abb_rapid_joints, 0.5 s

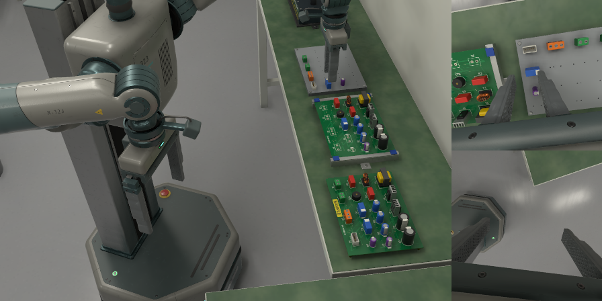R joints 7 123 10 116 128 -90 27, 386 -462 267, 0 0 -100, 0 -100 0, 128. L joints 115 53 -113 115 -78 81 85, 536 296 70, 0 0 -100, -45 89 0, 39. Torso joints 599. Base. Camera 805 -1031 1039, -32 65 -69, 93 37 -7
T_ROB_R: MoveAbsJ [7.1,123.3,10.4,116.4,127.6,-90.0,27.4], vmax, fine, tool0;
T_ROB_R: g_MoveTo 128.0;
T_ROB_L: MoveAbsJ [115.1,53.1,-112.9,115.2,-77.7,81.3,84.9], vmax, fine, tool0;
T_ROB_L: g_MoveTo 39.0;
Set_torso [599.0];
Set_base [0.0,0.0,0.0];

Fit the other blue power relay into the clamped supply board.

T_ROB_R: MoveAbsJ [7.0,123.3,10.4,116.4,127.6,-89.9,27.4], vmax, fine, tool0;
T_ROB_L: MoveAbsJ [114.1,54.8,-113.5,116.3,-79.2,81.0,84.4], vmax, fine, tool0;
Set_base [-0.1,0.0,0.0];
